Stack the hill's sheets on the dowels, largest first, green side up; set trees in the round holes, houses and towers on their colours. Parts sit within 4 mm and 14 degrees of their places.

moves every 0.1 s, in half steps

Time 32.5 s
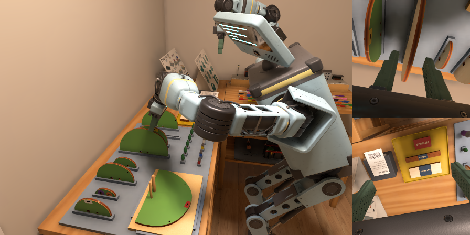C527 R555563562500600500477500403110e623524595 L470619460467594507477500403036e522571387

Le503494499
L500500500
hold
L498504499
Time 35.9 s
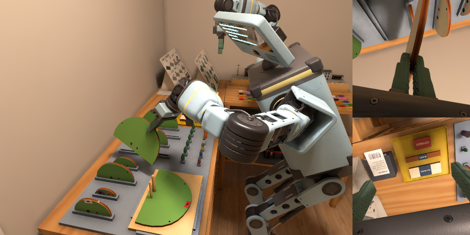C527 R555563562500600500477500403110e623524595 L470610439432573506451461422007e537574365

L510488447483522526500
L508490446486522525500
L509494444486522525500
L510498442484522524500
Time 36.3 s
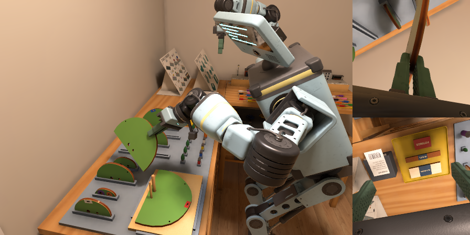C527 R555563562500600500477500403110e623524595 L472608427420560511449443436007e551581353

L510500442484522524500
L508504442485522527500
L510510440485522527500
L515514440484520524500
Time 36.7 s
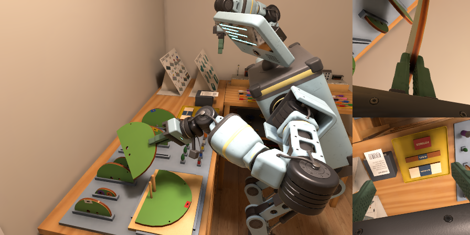C527 R555563562500600500477500403110e623524595 L474609415413545519452427452007e569591344

L518514443484520524500
L523516446485522527500e598548488
L527518446485522527500
L531518449485522527500
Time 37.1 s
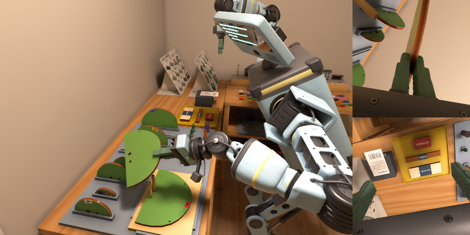C527 R555563562500600500477500403110e623524595 L479613402409530529461413468007e590601341

L536522452483520526500
L537522455483520526500
L538522457483520526500
L537522461485520527500
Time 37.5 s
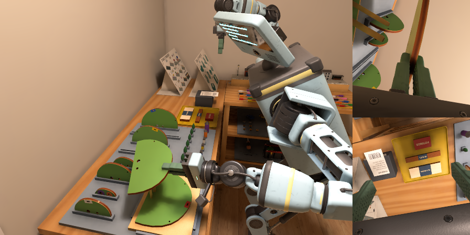C527 R555563562500600500477500403110e623524595 L486617394409518538473405483007e607600341

L536524465485520527500
L530524472484520524500
L523526480485518522500
L516524490490514518500
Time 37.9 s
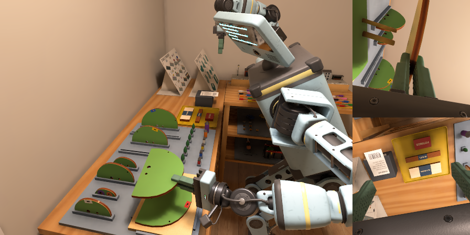C527 R555563562500600500477500403110e623524595 L494623386414506551492400499007e613598342

L508522494495510511500e492502498
L503520499496506505500
L500518500
L500510500
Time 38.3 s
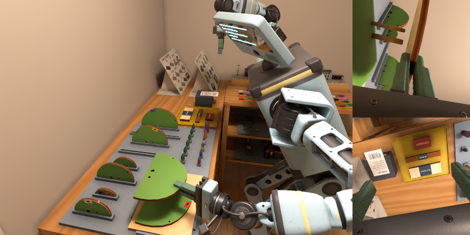C527 R555563562500600500477500403110e623524595 L495628385417503555498400502007e611599342

hold
hold
L500500500
L500504500
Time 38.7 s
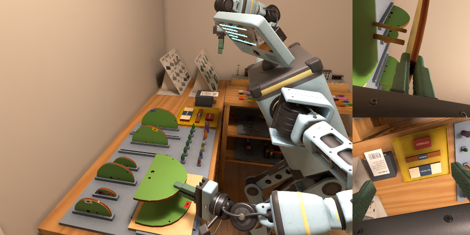C527 R555563562500600500477500403110e623524595 L495628385417503555497400502007e611599342

L500508500
L500510500
L500510500
L500510500
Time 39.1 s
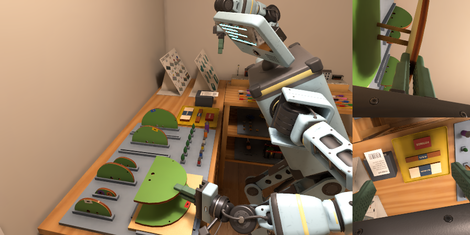C527 R555563562500600500477500403110e623524595 L495630385417503555497400502007e611600342

L500510500
L500512500
L500512500
L500510500
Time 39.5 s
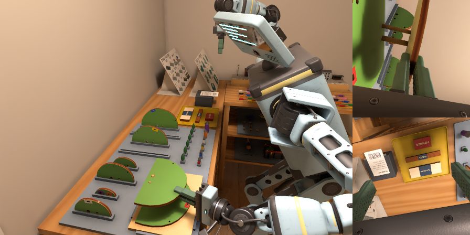C527 R555563562500600500477500403110e623524595 L495633385417503555498400502007e610601342

L500510500
L500512500
L500512500
L500510500
